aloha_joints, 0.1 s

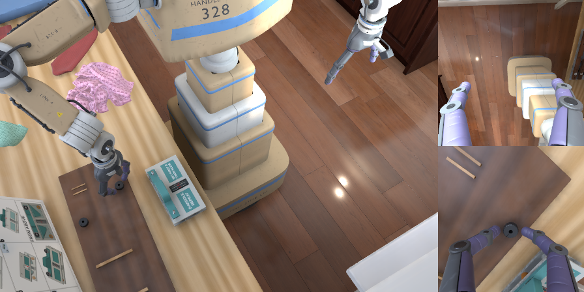R joints 91 81 -123 116 -59 -14 1, 236 -466 748, 0 0 -100, -50 87 0, 33, tips 0 -25 146, 0 24 146. L joints 127 25 -115 114 -68 25 -93, 357 200 972, 0 0 -100, 0 -100 0, 126, tips 0 75 146, 0 -74 147. Torso joints 462. Base. Camera 797 -446 1778, -44 24 -86, 50 87 -1
[2.224, 0.438, -2.013, 1.996, -1.194, 0.443, -1.623, 1.00, 0.000, 0.075, 0.146, 0.000, -0.074, 0.147, 1.596, 1.415, -2.153, 2.023, -1.031, -0.248, 0.021, 0.26, 0.000, -0.025, 0.146, 0.000, 0.024, 0.146, 0.462, 0.000, 0.000, 0.000]

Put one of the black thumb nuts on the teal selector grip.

[2.224, 0.438, -2.013, 1.996, -1.194, 0.443, -1.623, 1.00, 0.000, 0.075, 0.146, 0.000, -0.074, 0.147, 1.597, 1.415, -2.153, 2.024, -1.031, -0.248, 0.021, 0.20, 0.000, -0.021, 0.146, 0.000, 0.019, 0.146, 0.462, 0.000, 0.000, 0.000]
